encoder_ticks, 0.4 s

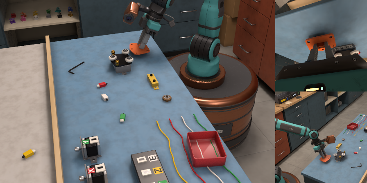R joints 0 -14 128 -20 47 49, 558 -50 41, 34 -26 -91, 61 79 0, 23. Camera 1588 763 698, -64 -52 -57, -62 78 -2
2044,1884,3508,1816,2586,2610,23

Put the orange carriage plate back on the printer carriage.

2039,1918,3411,1832,2648,2587,0
